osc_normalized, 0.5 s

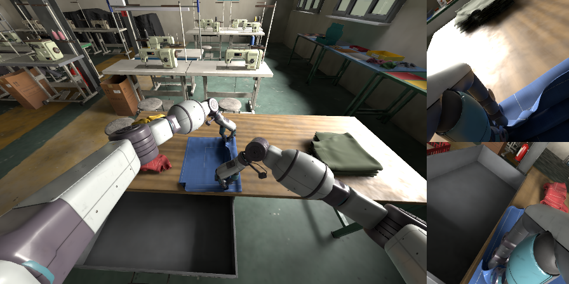R 532 -62 832, -1 -1 -100, -6 100 -1, 0, tips 19 50 152, 29 66 155, 7 66 154. L 849 -88 833, 0 0 -100, 3 100 0, 0, tips 22 -48 153, 30 -67 155, 7 -65 154. Base. Head 0 45. Camera 184 0 1471, 71 0 -71, 0 -100 0

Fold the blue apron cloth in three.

[0.000, 0.000, 0.000, 0.000, 0.000, 0.000, 0.57, -0.004, -0.075, 0.013, 0.000, 0.065, 0.000, -0.002, 0.059, 0.002, 0.000, 0.000, 0.000, 0.000, 0.000, 0.000, 0.58, -0.002, 0.072, 0.011, 0.003, -0.062, 0.002, -0.008, -0.046, -0.001, 0.000, 0.000, 0.000, 0.000, 0.000]
